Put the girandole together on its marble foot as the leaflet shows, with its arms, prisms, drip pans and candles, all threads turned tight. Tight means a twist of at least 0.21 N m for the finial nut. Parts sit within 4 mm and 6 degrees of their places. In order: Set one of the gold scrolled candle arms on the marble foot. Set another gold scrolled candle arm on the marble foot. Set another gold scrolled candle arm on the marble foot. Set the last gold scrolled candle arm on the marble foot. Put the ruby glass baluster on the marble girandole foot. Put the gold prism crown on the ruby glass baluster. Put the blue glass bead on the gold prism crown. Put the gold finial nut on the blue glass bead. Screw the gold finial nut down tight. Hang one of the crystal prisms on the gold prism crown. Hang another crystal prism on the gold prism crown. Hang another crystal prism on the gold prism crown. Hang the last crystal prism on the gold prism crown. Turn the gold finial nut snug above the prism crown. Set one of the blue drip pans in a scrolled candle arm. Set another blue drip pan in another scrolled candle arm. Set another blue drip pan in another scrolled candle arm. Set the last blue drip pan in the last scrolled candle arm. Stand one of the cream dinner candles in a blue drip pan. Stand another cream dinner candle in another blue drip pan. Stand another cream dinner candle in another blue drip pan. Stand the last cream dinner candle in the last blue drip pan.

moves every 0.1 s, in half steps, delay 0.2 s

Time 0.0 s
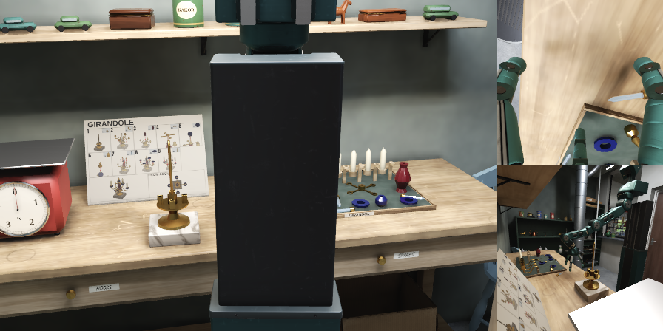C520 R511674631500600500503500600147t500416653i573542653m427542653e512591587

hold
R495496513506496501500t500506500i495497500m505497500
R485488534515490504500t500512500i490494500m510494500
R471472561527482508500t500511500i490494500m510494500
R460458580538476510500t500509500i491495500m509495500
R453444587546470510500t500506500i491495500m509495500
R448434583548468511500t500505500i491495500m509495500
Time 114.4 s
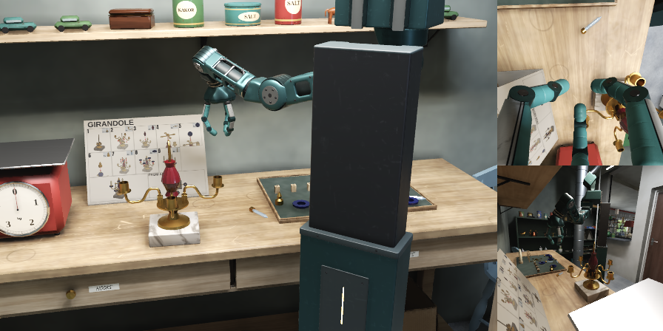C520 R482622670506600492459496409035t500474653i522513652m478513652e522579620

R611548565499538496500
R615546560499538496500
R621544554499538496500
R625544549501538494500
R626544543501538494500
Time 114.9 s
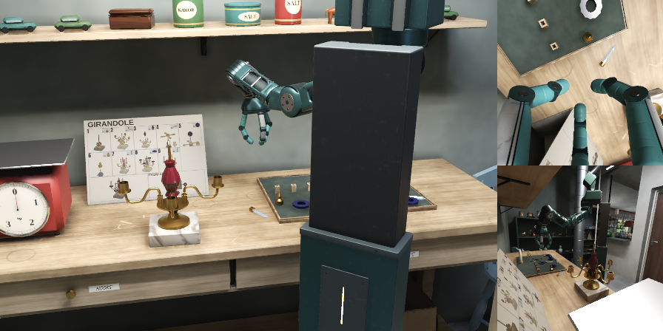C520 R512635688507599488430496428035t500474653i522513652m477513652e536588631

R627542538502538496500
R628540529502540496500
R632542520501540494500
R633540514501538494500
R632540510501538494500
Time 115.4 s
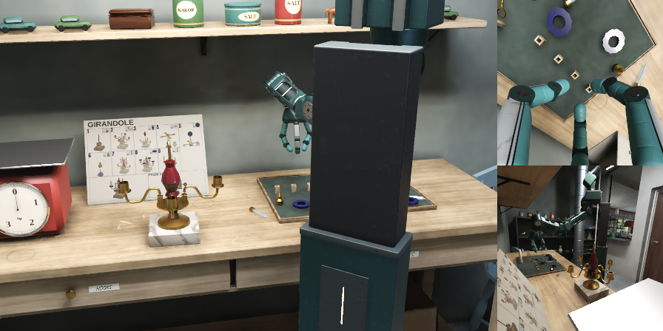C520 R546646698506599487409500458035t500474653i522513652m477513652e554596638

R632542503502540496500
R631546498502540496500
R630548497505538497500
R626552497511536498500
R605556509517530500500
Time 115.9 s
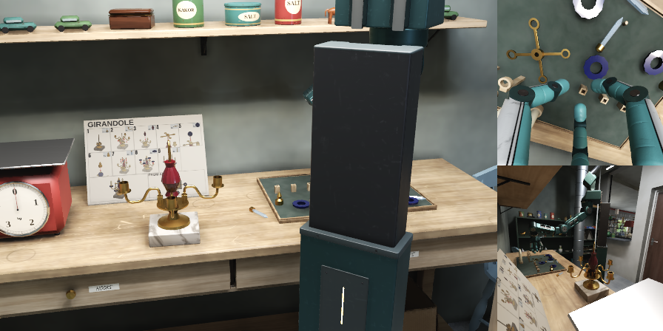C520 R581658699505599486400504493035t500474653i522513652m477513652e572603641

R579558521522522504500
R545554520518514505500
R517546510
R502526506
R498508504502500499500
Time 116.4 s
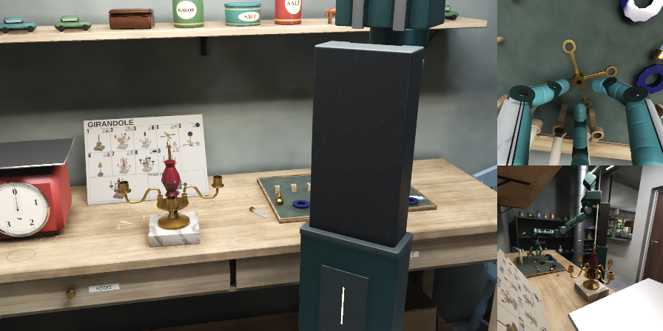C520 R602673702500600499401500515035t500474653i522513652m477513652e586607639

hold
R499498498
hold
hold
hold
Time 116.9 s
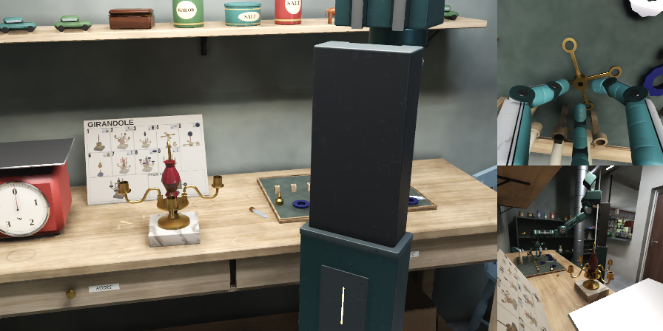C520 R602675703500600501401500515035t500474653i522513652m477513652e586606640

hold
hold
R500500500
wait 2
R500518500
R501536502498498501500
R501538502
R501530502
R500518500
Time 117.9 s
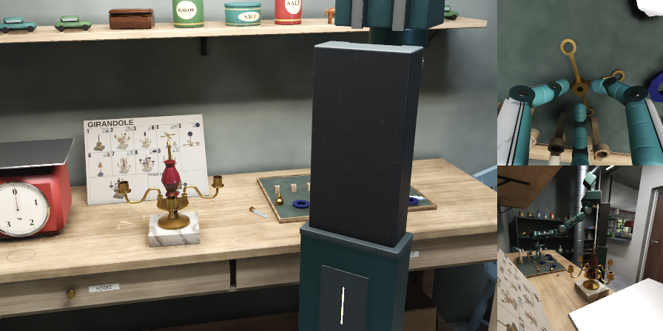C520 R602679703500600499401500514035t500474653i522513652m477513652e586604641

hold
hold
Rt500503500i498499500m502499500
Rt500506500i496498500m504498500
hold
